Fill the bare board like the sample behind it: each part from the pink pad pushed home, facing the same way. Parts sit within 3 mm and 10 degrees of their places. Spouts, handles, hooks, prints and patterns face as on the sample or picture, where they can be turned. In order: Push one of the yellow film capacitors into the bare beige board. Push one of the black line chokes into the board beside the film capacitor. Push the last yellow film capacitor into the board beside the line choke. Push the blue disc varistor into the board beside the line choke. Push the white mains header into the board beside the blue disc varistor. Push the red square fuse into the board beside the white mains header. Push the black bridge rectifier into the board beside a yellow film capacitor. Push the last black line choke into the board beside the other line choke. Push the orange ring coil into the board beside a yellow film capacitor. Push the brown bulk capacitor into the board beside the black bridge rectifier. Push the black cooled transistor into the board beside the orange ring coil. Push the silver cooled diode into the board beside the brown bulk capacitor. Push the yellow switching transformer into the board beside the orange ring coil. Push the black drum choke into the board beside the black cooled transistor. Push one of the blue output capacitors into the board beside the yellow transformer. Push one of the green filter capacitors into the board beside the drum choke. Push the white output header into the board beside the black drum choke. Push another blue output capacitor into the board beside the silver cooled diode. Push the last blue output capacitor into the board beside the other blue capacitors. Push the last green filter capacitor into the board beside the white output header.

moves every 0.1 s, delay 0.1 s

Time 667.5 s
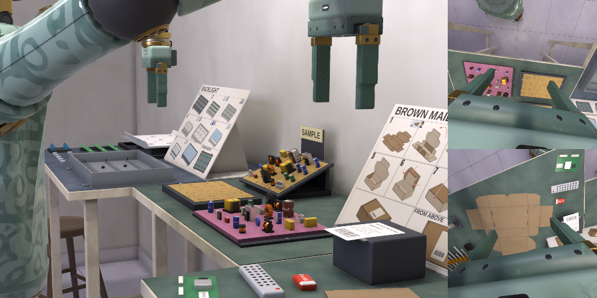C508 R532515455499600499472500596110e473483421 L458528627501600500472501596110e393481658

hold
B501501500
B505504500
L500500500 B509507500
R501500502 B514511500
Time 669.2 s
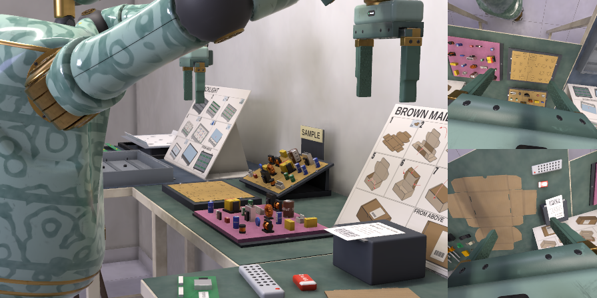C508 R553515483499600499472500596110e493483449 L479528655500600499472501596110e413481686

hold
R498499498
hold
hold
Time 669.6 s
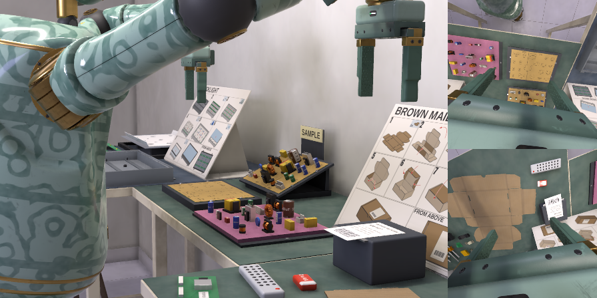C508 R553515483499600499472500596110e494483450 L479527655501600500472501596110e414481686

hold
L499502500500500500460
L500506499500500500460e502506502
L502512497500500500460e505509503
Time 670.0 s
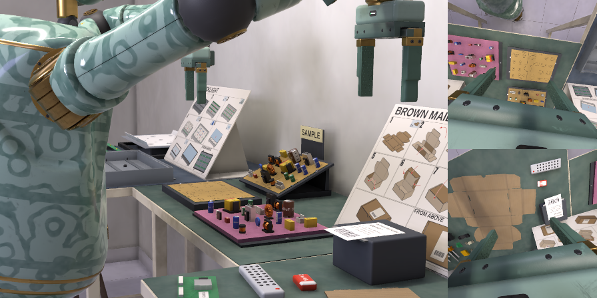C508 R553515483499600499472500596110e494483449 L479528655501600499472501596092e414481687

L505517493500500500460e509508502
L511520484500499500467e517504499
L518522474e527497494
L525523466500499500500e537494489
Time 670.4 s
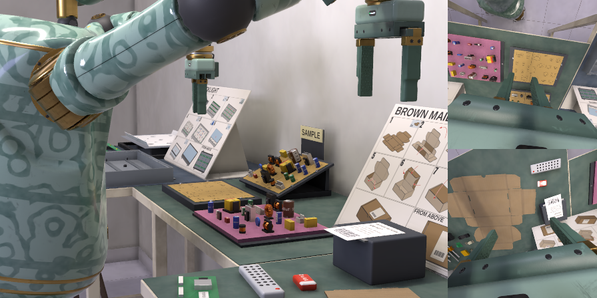C508 R553515484499600499472501596110e494483449 L483536650500600499471501596034e418484687

L529524460500498499500
L530524458500498499500
L531523457500498499500
L531523457500498499500
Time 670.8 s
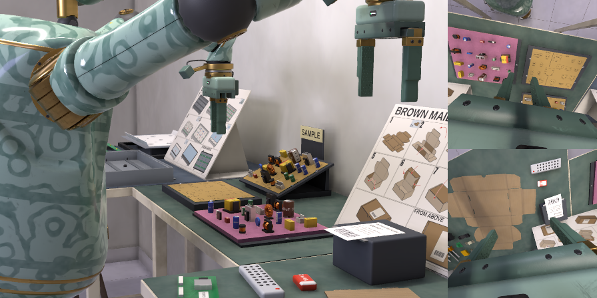C508 R553515484499600499472501596110e494483449 L496547632500600500469500595034e441482678

L531523457
L531523457500498499500
L531524456
L531524457500498498500
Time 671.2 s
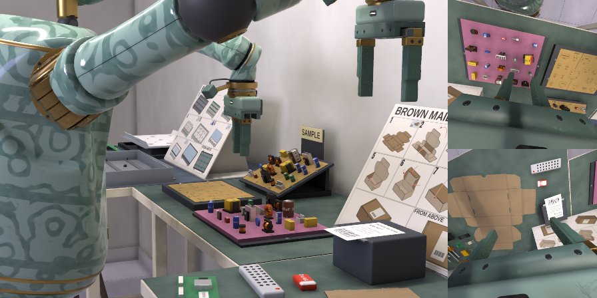C508 R553515484499600499472501596110e494483449 L508556616500600500466500594034e456483668

L531523458
L531522457500498499500
L531522457500498499500
L529521460
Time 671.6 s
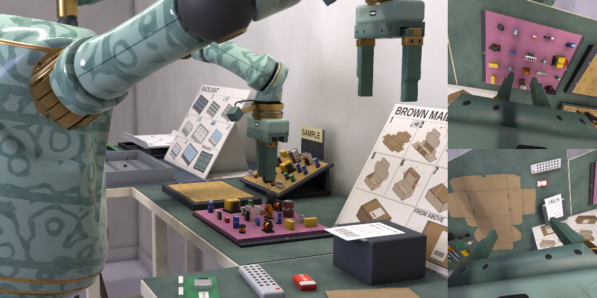C508 R553515483499600499472501596110e494483449 L522568596500600500464500593034e475491646

L526519464500499498500
L520514474
L513508484
L506503493499499499500
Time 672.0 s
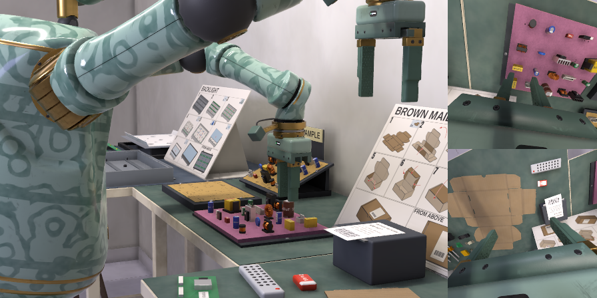C508 R553515483499600499472500596110e494483449 L530574584501600501463500593034e481498633

hold
hold
hold
hold
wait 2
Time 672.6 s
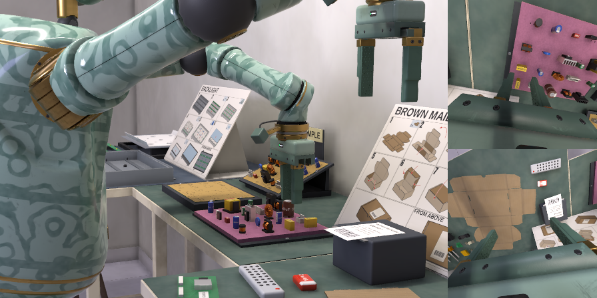C508 R553515483499600499472500596110e494483449 L531574583501600500462501593034e481499633

L499499500
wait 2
L498499498
L497500496
L497506497500501500500
L498512499
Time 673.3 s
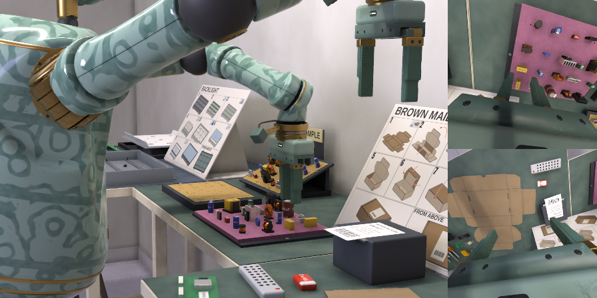C508 R553515483499600499472500596110e494483449 L530574583501600500462501593034e481498633

L499519500
L500522500
L500521500
L500517500
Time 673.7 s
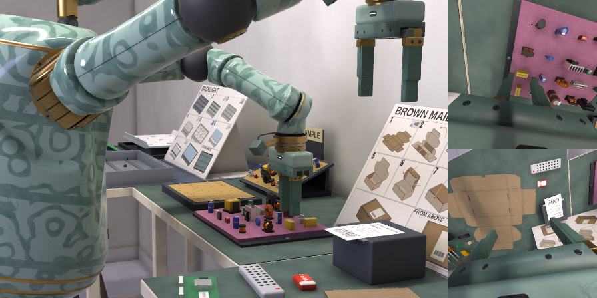C508 R553515483499600499472500596110e494483449 L530583582501600500463501593034e482504632

L500511500
L500506500
L499502500
hold
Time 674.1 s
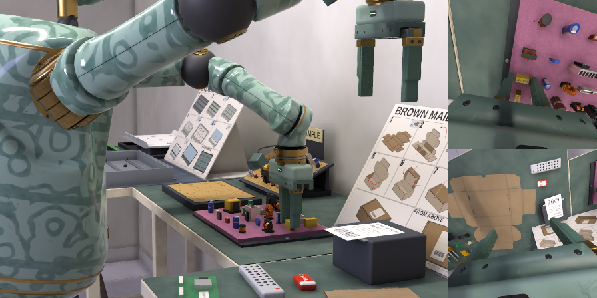C508 R553515483499600499472500596110e494483449 L530587582501600500463501593034e482507631

hold
hold
L500500500500500500466
hold
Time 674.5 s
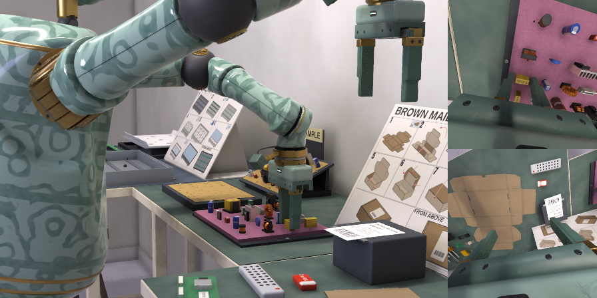C508 R553515483499600499472500596110e494483449 L530587582501600500463501593033e482507632

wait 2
L499499500
L499497500
L500495500
L500493500
